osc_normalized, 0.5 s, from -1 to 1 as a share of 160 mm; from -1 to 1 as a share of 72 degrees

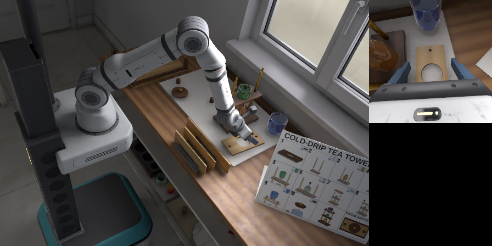R 626 -275 824, 67 -4 -74, -6 -100 0, 96. Base. Camera -242 -906 1884, 44 54 -71, 84 -53 11

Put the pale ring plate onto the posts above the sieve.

[0.066, -0.001, -0.201, 0.000, 0.000, 0.000, -0.75, 0.000, 0.000, 0.000]
